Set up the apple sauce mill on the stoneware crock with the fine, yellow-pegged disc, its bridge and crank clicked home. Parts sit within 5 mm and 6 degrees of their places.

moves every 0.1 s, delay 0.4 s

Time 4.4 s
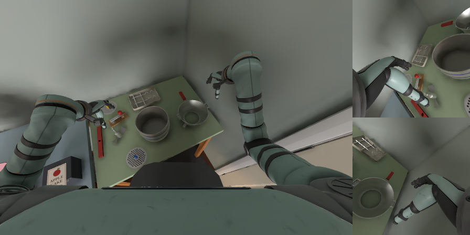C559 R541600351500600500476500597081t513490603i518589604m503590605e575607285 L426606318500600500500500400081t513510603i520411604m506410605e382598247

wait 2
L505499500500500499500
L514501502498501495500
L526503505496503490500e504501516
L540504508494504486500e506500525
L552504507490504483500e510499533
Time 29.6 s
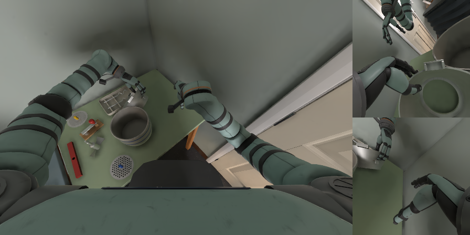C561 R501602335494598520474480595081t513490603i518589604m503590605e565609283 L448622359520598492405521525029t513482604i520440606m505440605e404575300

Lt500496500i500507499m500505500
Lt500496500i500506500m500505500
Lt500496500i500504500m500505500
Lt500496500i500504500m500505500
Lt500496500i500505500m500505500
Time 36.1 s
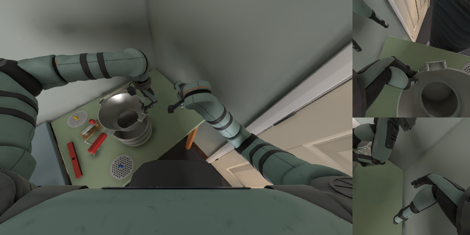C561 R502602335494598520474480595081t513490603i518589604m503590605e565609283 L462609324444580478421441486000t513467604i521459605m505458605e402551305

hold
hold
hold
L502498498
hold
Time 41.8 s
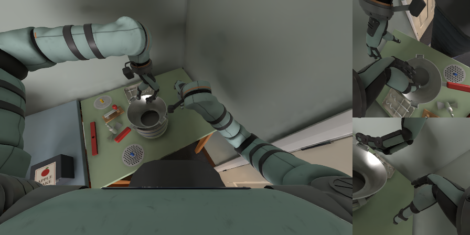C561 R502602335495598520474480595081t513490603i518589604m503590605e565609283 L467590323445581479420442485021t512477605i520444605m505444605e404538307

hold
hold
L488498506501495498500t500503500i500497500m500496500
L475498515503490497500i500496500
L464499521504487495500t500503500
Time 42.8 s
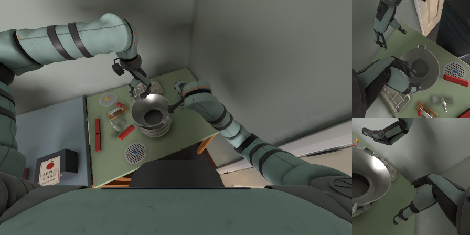C561 R501602335494598520474480595081t513490603i518589604m503590605e565609283 L458590329452584475420446472026t512480605i520441605m505441605e395539302

L458507526505483495500
L460513524506483496500
L465518520507483497500
L470522517508483498500
L472527517508483499500
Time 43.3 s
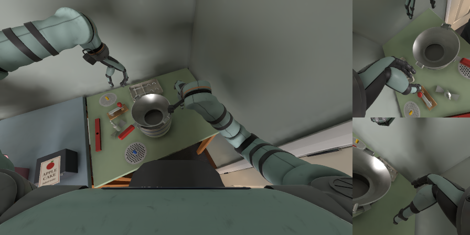C561 R502602335494598520474480594081t513490603i518589604m503590605e565609283 L434591345471591469429458443027t512480605i520440605m505440605e383541290

L473532517508483500500
L474535516508483500500
L474535516508483499500
L473535516509483499500
L473536516509483499500
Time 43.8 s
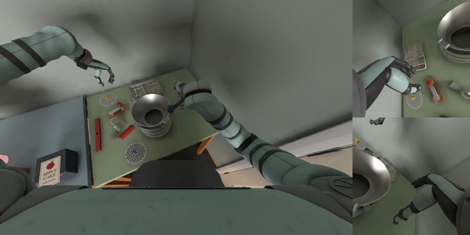C561 R502602335494598520474480594081t513490603i518589604m503590605e565609283 L415602357486596474450471419028t512480605i520440605m505440605e378547284

L474536516508484499500
L474535516508483499500
L474535517509483499500
L476535516508484499500
L481528512507487500500
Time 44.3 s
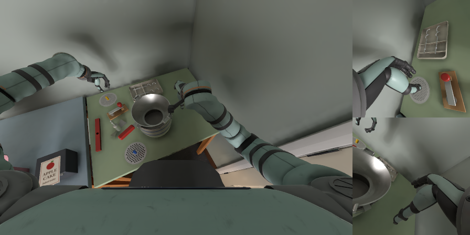C561 R502602335494598520474480595081t513490603i518589604m503590605e565609283 L399623367495599485479484404028t512481605i520440605m505440605e378558282

L488518508505491500500
L495509505503495500500
L500503502502497500500
hold
hold
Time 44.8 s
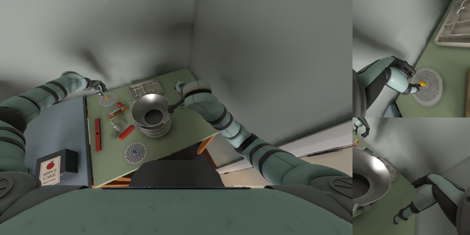C561 R502602335495598520474480595081t513490603i518589604m503590605e565609283 L384641376500600497508497400028t512481605i520440605m505440605e383570285

L501498499
hold
hold
hold
hold
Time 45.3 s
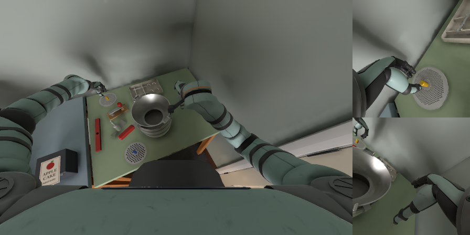C561 R502602335494598520474480595081t513490603i518589604m503590605e565609283 L382645377500600500514500401028t512481605i520440605m505440605e385572286

hold
L502497498
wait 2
L501498499
hold
L501504499
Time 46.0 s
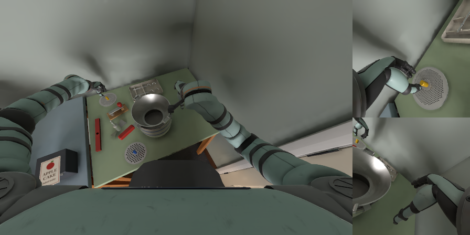C561 R502602335494598520474480595081t513490603i518589604m503590605e565609283 L382644377500600500513500401028t512481605i520440605m505440605e385572286

L501515498
L502522498
L502523499500500501500
L501516499
L501506499
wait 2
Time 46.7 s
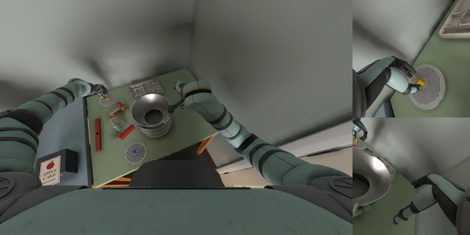C561 R502602335495598520474480595081t513490603i518589604m503590605e565609283 L383651377501600500514500401028t512481605i520440605m505440605e388576287

Lt500494500i500506500m500505500
hold
Lt500494500m500505500
Lt500495500i499506500m500505500
Lt500495500i500506500m500505500
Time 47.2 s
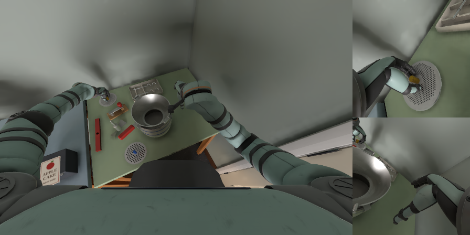C561 R502602335494598520474480594081t513490603i518589604m503590605e565609283 L382656377500600500514500401027t512480605i520440605m505441605e391579288

Lt500495500i500506500m500505500
Lt500495500i500506500m500506500
Lt500497499i499502499m500501499
L501498498t501492497i499504498m500503498
Lt502487495i498505498m500505497
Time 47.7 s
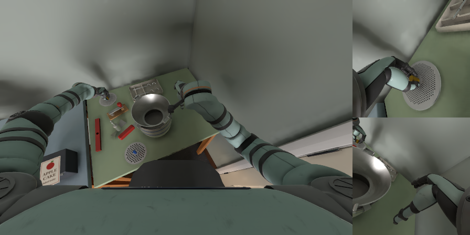C561 R502602335494598520474480595081t513490603i518589604m503590605e565609283 L382656377500600500514500401011t512472605i520449606m505449606e391579288

Lt502485495i499506498m500506497
Li499507497m500507497
hold
hold
L503483498i498506498
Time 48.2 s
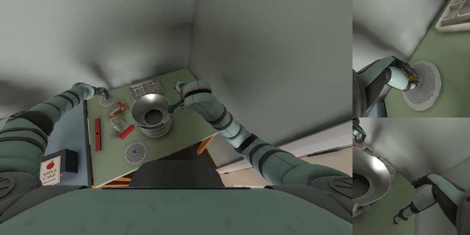C561 R502602335495598520474480595081t513490603i518589604m503590605e565609283 L382656377500600500514500401007t513471604i520451606m505450605e391579288

L506469497500501500500
L514465492500505500500
L523464487500509500500e478476487
L530462483500512500500
L534460480499513499500
L536459480499513499500
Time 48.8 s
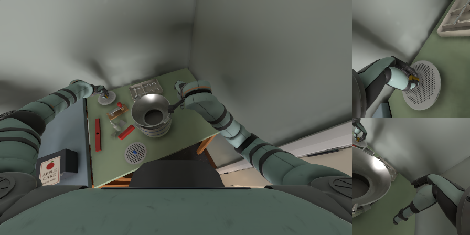C561 R502602335494598520474480595081t513490603i518589604m503590605e565609283 L383650377500600500513500401007t513470604i520452605m505450605e387575286

L537459480500514500500
L537459480500514500500
L536459480499514499500
L537459480499514499500
L538462479499514499500
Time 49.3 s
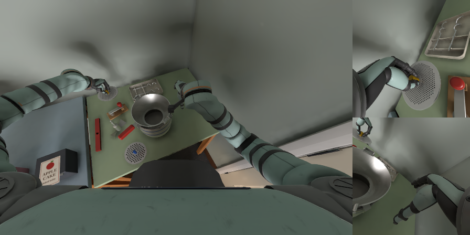C561 R502602335494598520474480595081t513490603i518589604m503590605e565609283 L399630368499600500492500400007t513470604i520452605m505450605e376562278

L541466478499515499500
L544471476500515500500
L546479474500514500500
L548486474499513499500
L550492473499513499500t500487496
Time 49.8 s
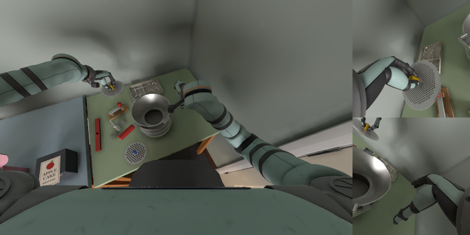C561 R502602335495598520474480595081t513490603i518589604m503590605e565609283 L418609358500600500467500406007t513470604i520451605m505450605e372550274

L551497472500514500500
L550498473500514500500
L548500473499514499500
L543510476499514499500
L536523480500515500500
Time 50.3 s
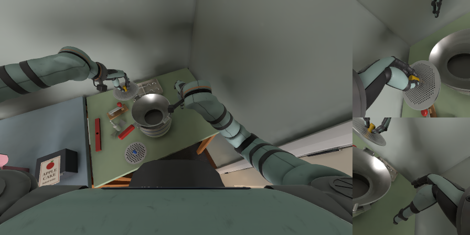C561 R502602335495598520474480595081t513490603i518589604m503590605e565609283 L443600344500600500444500417007t513470604i520451605m505450605e374548278

L521537488500515500500
L507546495500513499500
L501540498500510499500
L500528498500507500500
L500515499500504500500
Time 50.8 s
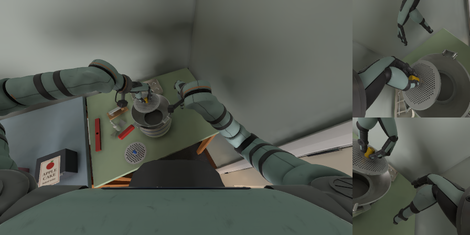C561 R501602335494598520474480595081t513490603i518589604m503590605e565609283 L467605331499600500424499435007t513470605i520452605m505450605e381557288

L501505499
L501500499
hold
hold
hold
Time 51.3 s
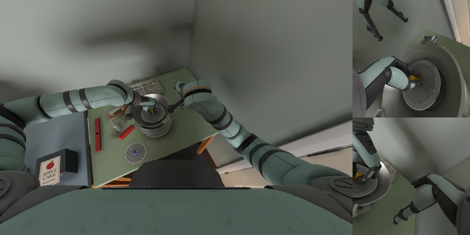C561 R502602335495598520474480595081t513490603i518589604m503590605e565609283 L469624330500600500414500449007t513470605i520452605m505450605e384568287

hold
hold
L500499499
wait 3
L500503498501500500500
L499507497502500500500
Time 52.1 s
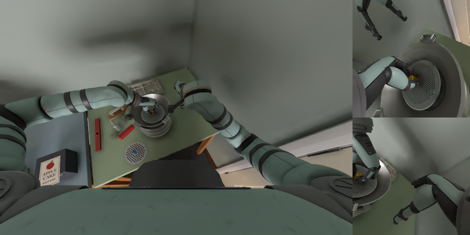C561 R501602335494598520474480595081t513490603i518589604m503590605e565609283 L468625330500600500414500449007t513470605i520452605m505450605e384568287

L500509498
L500510499
L500509499
L501508499
L501506499
L501503499
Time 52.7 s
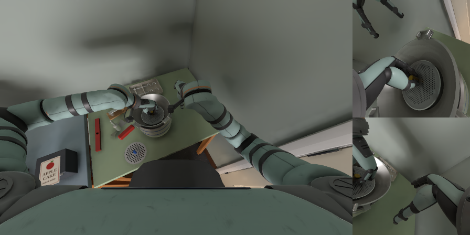C561 R501602335494598520474480595081t513490603i518589604m503590605e565609283 L468628330500600501414501449007t513470605i520452605m505450605e384570285

hold
hold
Lt501490497i499504499m500506498
Lt500497499i500501500m500502499
Lt500501500i500499500m500499500
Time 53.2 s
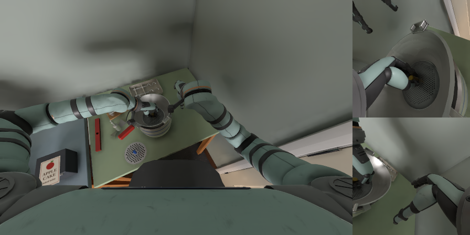C561 R501602335494598520474480595081t513490603i518589604m503590605e565609283 L468632330500600501414501449007t513470605i520452605m505450605e384573285

Lt500501500i500499500m500499500
Lt500502500i500498500m500498500
Lt500502500i500498500m500498500
L501499499t500506500i500494500m500494500
hold
Lm500497500
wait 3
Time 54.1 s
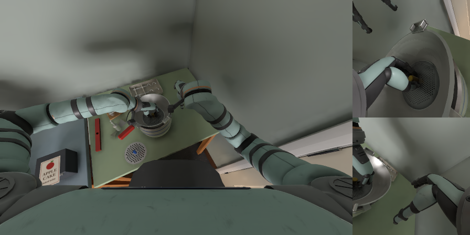C561 R501602335494598520474480595081t513490603i518589604m503590605e565609283 L468633330500600501414501449017t512475605i521447606m505445606e384573285

L501496499
L501485499
L500472499i499500500
L499464498
L496462498t500501500i500498500m500499500
L483464497t500502500
L468468495
